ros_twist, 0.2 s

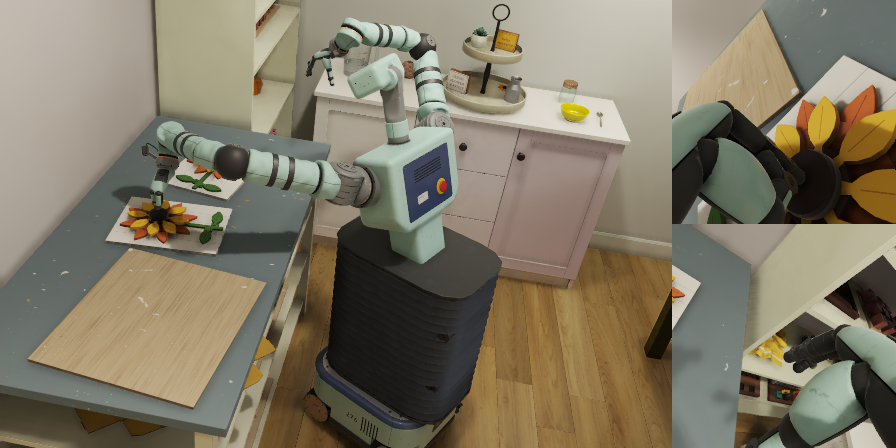R 516 -111 298, 0 0 -100, 100 0 0, 81, tips 13 -10 103, 18 89 104, 3 90 105. L 547 526 59, 1 2 -100, 58 -81 -1, 0, tips 18 -37 67, 15 -39 104, 5 -36 62. Base. Camera -817 1557 1173, 49 -67 -56, -77 -63 10

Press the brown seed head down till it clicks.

right_twist: {linear: {x: -0.001, y: 0.002, z: 0.000}, angular: {x: 0.00, y: 0.00, z: 0.00}}
right_gripper: {position: 0.081}
right_thumb: {thumb_x: 0.000, thumb_y: 0.000, thumb_z: 0.000}
right_index: {index_x: 0.000, index_y: 0.000, index_z: 0.000}
right_middle: {middle_x: 0.000, middle_y: 0.000, middle_z: 0.000}
left_twist: {linear: {x: -0.007, y: -0.004, z: 0.014}, angular: {x: 0.00, y: 0.00, z: 0.00}}
left_gripper: {position: 0.000}
left_thumb: {thumb_x: 0.000, thumb_y: 0.000, thumb_z: 0.000}
left_index: {index_x: 0.000, index_y: -0.006, index_z: 0.004}
left_middle: {middle_x: 0.000, middle_y: 0.000, middle_z: 0.000}
cmd_vel: {linear: {x: 0.000, y: 0.000}, angular: {z: 0.00}}
